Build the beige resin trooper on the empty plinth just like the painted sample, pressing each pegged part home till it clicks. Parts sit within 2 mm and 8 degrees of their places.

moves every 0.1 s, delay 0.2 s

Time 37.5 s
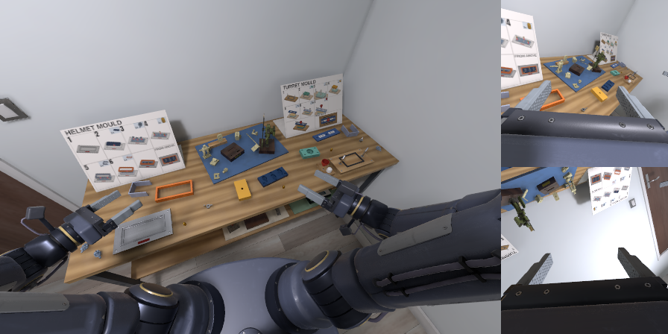C551 R543612328425508566436466431110e572535264 L410616315550522584585471457110e414537241

hold
B503497504
B512491514
R501500501 L501500501 B524483526
B535475538
B543470547
B548467553
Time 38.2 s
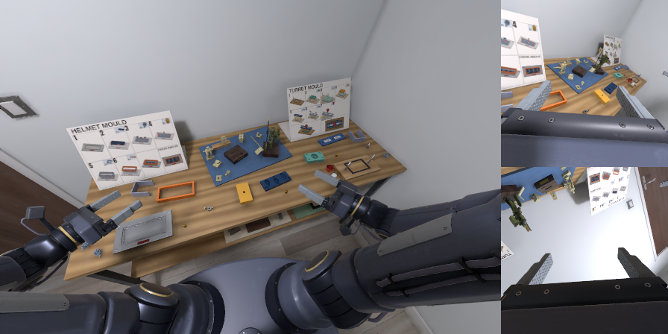C550 R543612329425508566436467431110e572535262 L410616315550522584585471457110e413537242

B549466554
B546468550
B541471545
B531478534
B520486522
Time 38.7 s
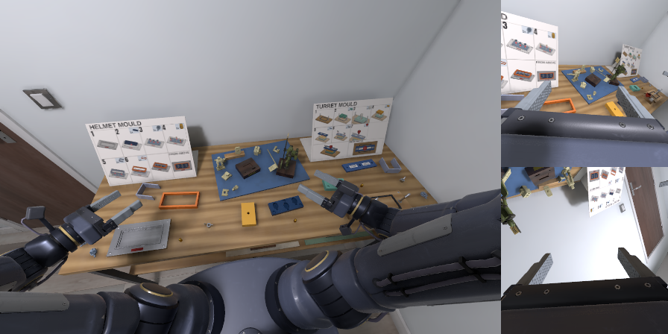C551 R542612328425509566436466431110e571535260 L410616315550522584586471457110e412537240

L499499497 B508495509
hold
hold
hold
hold
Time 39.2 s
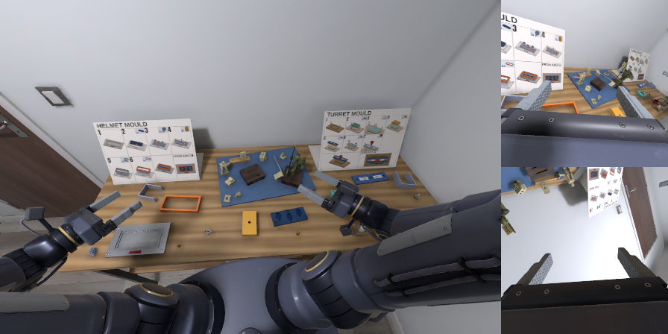C551 R543612328425508566436467431110e572535264 L410616314550522584586471457110e414537242

hold
hold
R500500500500500500460
R497503505498501499460
R492507511496501496460
R484514522493502493500
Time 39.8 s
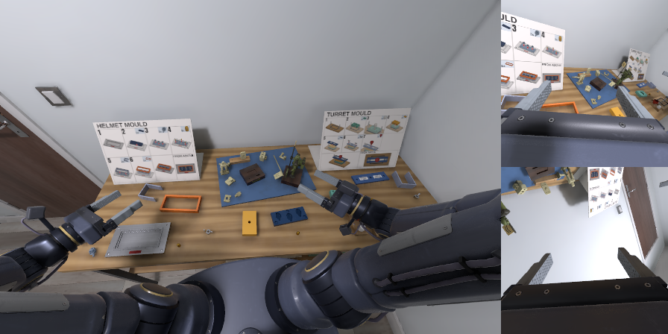C551 R542613329425509566436466431110e572535264 L410616315550522584585471457110e414537241

R478521532490504490460
R473526540488505488469
R471529544487505487500
R470529544486506487500
R470529545486506486500
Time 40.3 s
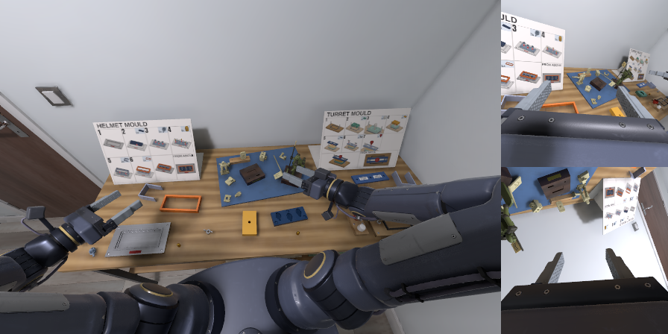C551 R531623345432531566427467441070e575536266 L410616315550522584586471457110e414537241

R471528543486506486500
R473526540487506487500
R474524535488505488500
R475522533489504489500
R477521532490505489500
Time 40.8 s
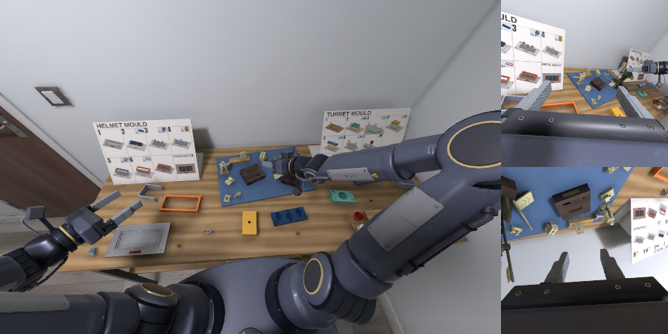C551 R516638368450562561414473456052e578543288 L410616315550522584586471457110e414537241

R476523537489506488500
R473525541488506486500e451519542
R472526543487506486500e456529544
R472526543487507486500e460538546
R475526540489506487500e462543542
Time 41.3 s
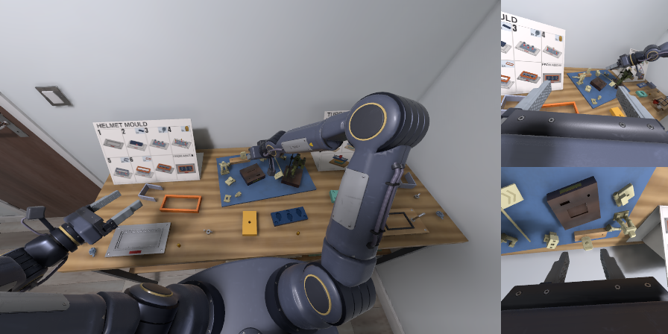C551 R502651388471583548406485469052e555548311 L410616315550522584586471457110e414537241

R479526535491505489500
R485523525494503492500
R491518516497502495500
R497510508
R500505504
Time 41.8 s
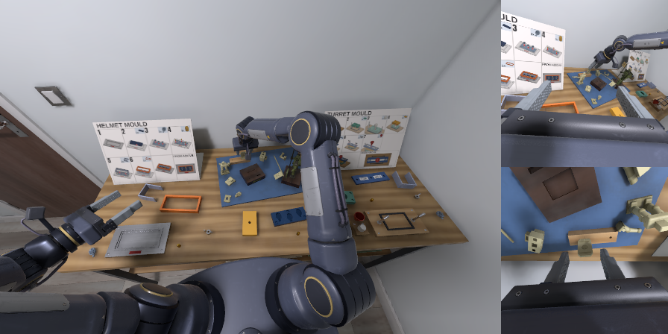C551 R490665406492594534402499479052e536569330 L410617314550522584586471457110e414537241

hold
hold
R501499499
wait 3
R501499499
R502498499
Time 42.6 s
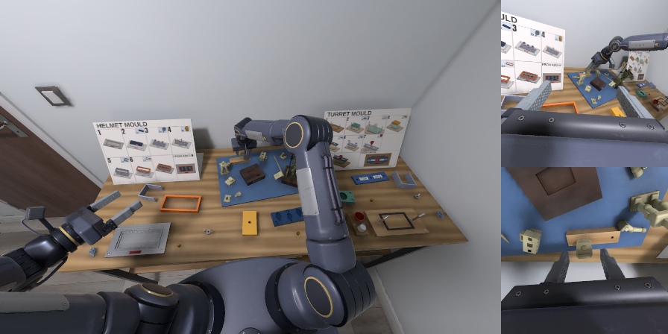C551 R490667408493594534402500479052e534573332 L410616314550522584585471457110e414537241

hold
R501499499
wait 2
R500501500
R500505501500501500500
R500510503
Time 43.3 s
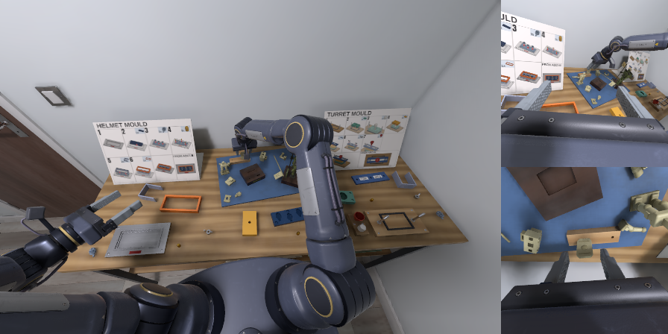C551 R490667408493594534402500479052e534573332 L410616314550522584585471457110e414537241

R500514505
R500515504
R500511503
R500506502
hold
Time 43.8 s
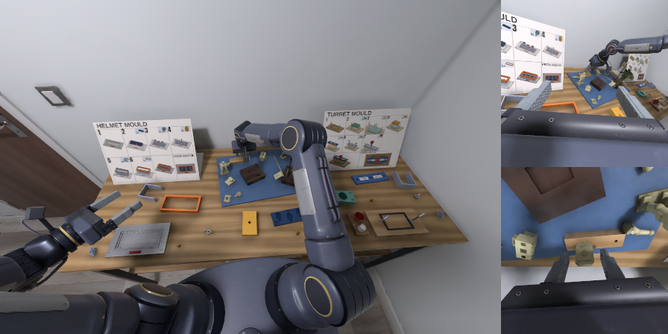C551 R489673410493594534402500480052e532578334 L410616314550522584585471457110e414537241

hold
R501499499500500500460
R501499499500500500460
R501499499500500500460
hold
R501499499500500500460
R501499499500500500470
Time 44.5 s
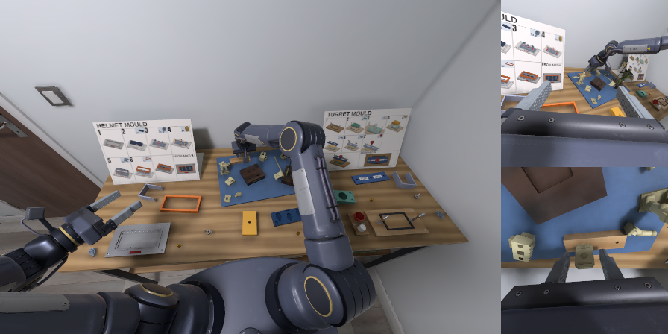C551 R489675410493594534402500480042e532579335 L410616314550522584585471457110e414537241

hold
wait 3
R501496499
R501492498
R505487491500498500500e513490497
R512485482500495500500
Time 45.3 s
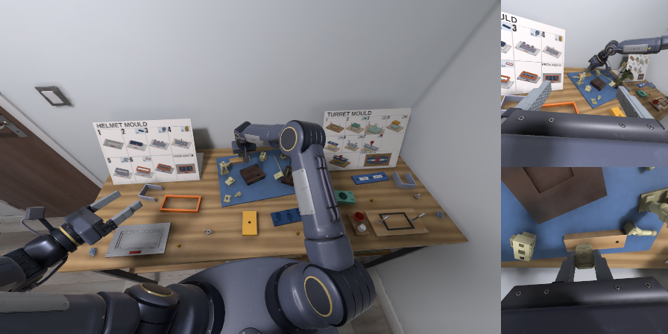C551 R489674410494594534402500480029e532579335 L410616314550522584585471457110e414537241

R521485470500491501500
R527488459499488501500
R532491452499487500500
R532495452499487500500
R526500460499489500500
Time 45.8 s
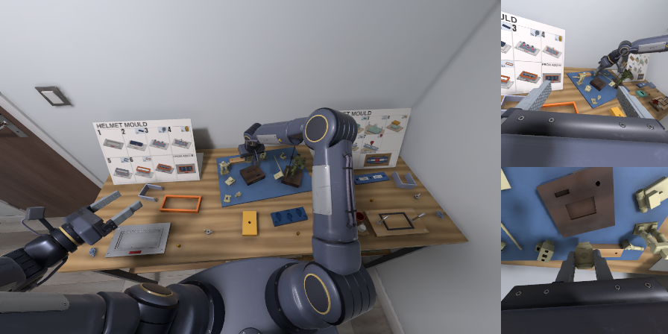C551 R499667396488594532406500467029e544568330 L410617314550522584585471457110e414537241

R518504472499492500500
R509506486
R504506495499499500500
hold
hold
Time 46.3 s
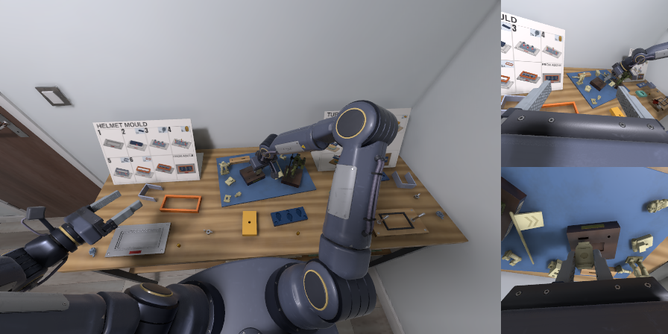C551 R508668381484594529412499453029e557559322 L410616315550522584585471457110e414537241

R500500499
hold
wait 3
R501500499
R501502499
R501504499
